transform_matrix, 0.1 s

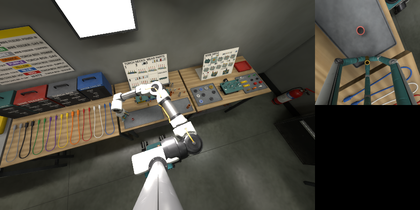R 449 220 29, 0 10 -99, -42 90 9, 13, tips 0 -15 200, 10 6 200, -10 6 200. Base. Camera 48 -20 1078, 38 -12 -92, -30 -95 0
matrix: -0.906 -0.424 0.005 0.449 -0.421 0.901 0.103 0.220 -0.048 0.092 -0.995 0.029; gripper: 0.013; thumb: 0.000 -0.015 0.200; index: 0.010 0.006 0.200; middle: -0.010 0.006 0.200
base: 0.000 0.000 0.000

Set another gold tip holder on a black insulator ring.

matrix: -0.906 -0.424 0.004 0.448 -0.421 0.901 0.103 0.215 -0.048 0.092 -0.995 0.038; gripper: 0.000; thumb: 0.000 -0.007 0.196; index: -0.001 -0.001 0.195; middle: 0.001 -0.001 0.195
